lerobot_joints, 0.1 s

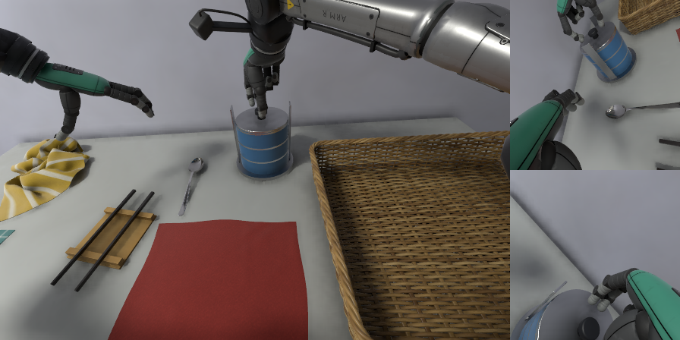R joints 120 -14 -89 41 -94 65 -153, 637 196 159, 0 0 -100, 85 52 0, 51, tips 15 14 124, 24 80 125, 6 80 126, -10 40 65, -22 39 58. L joints -24 89 60 90 114 -83 -40, 482 466 160, 0 1 -100, -73 68 1, 96, tips 15 36 106, 21 -130 107, 4 -130 108, -12 -130 105, -30 -123 86. Torso joints 144. Base. Head 20 26. Camera 202 31 369, 70 31 -64, 33 -94 -9
{"right_j1.pos": 119.7, "right_j2.pos": -13.7, "right_j3.pos": -89.2, "right_j4.pos": 41.5, "right_j5.pos": -94.5, "right_j6.pos": 65.5, "right_j7.pos": -153.2, "right_grip.pos": 53, "right_thumb_x.pos": 15.2, "right_thumb_y.pos": 13.8, "right_thumb_z.pos": 124.4, "right_index_x.pos": 23.5, "right_index_y.pos": 79.7, "right_index_z.pos": 125.4, "right_middle_x.pos": 6.3, "right_middle_y.pos": 79.7, "right_middle_z.pos": 125.5, "right_ring_x.pos": -9.6, "right_ring_y.pos": 40.3, "right_ring_z.pos": 64.6, "right_little_x.pos": -21.6, "right_little_y.pos": 38.9, "right_little_z.pos": 58.2, "left_j1.pos": -24.0, "left_j2.pos": 89.4, "left_j3.pos": 60.4, "left_j4.pos": 90.0, "left_j5.pos": 113.6, "left_j6.pos": -83.4, "left_j7.pos": -40.2, "left_grip.pos": 100, "left_thumb_x.pos": 14.8, "left_thumb_y.pos": 36.1, "left_thumb_z.pos": 106.4, "left_index_x.pos": 21.3, "left_index_y.pos": -129.8, "left_index_z.pos": 107.1, "left_middle_x.pos": 3.8, "left_middle_y.pos": -130.3, "left_middle_z.pos": 108.0, "left_ring_x.pos": -12.5, "left_ring_y.pos": -130.5, "left_ring_z.pos": 104.7, "left_little_x.pos": -29.8, "left_little_y.pos": -122.6, "left_little_z.pos": 86.4, "t1.pos": 143.6, "forward.pos": 0.0, "left.pos": 0.0, "turn_left.pos": 0.0, "pan.pos": 20.0, "tilt.pos": 25.9}

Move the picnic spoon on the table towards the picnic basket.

{"right_j1.pos": 122.3, "right_j2.pos": -15.4, "right_j3.pos": -87.3, "right_j4.pos": 37.5, "right_j5.pos": -92.9, "right_j6.pos": 67.9, "right_j7.pos": -155.8, "right_grip.pos": 53, "right_thumb_x.pos": 15.3, "right_thumb_y.pos": 13.3, "right_thumb_z.pos": 124.4, "right_index_x.pos": 23.5, "right_index_y.pos": 79.8, "right_index_z.pos": 125.4, "right_middle_x.pos": 6.2, "right_middle_y.pos": 79.8, "right_middle_z.pos": 125.5, "right_ring_x.pos": -9.7, "right_ring_y.pos": 40.4, "right_ring_z.pos": 65.0, "right_little_x.pos": -21.6, "right_little_y.pos": 39.3, "right_little_z.pos": 59.6, "left_j1.pos": -24.0, "left_j2.pos": 89.4, "left_j3.pos": 60.4, "left_j4.pos": 90.0, "left_j5.pos": 113.6, "left_j6.pos": -83.4, "left_j7.pos": -40.1, "left_grip.pos": 100, "left_thumb_x.pos": 15.6, "left_thumb_y.pos": 36.0, "left_thumb_z.pos": 106.9, "left_index_x.pos": 21.0, "left_index_y.pos": -129.8, "left_index_z.pos": 107.1, "left_middle_x.pos": 3.8, "left_middle_y.pos": -130.3, "left_middle_z.pos": 108.0, "left_ring_x.pos": -12.5, "left_ring_y.pos": -130.6, "left_ring_z.pos": 104.6, "left_little_x.pos": -30.5, "left_little_y.pos": -124.8, "left_little_z.pos": 83.0, "t1.pos": 143.7, "forward.pos": 0.0, "left.pos": 0.0, "turn_left.pos": 0.0, "pan.pos": 20.0, "tilt.pos": 26.0}
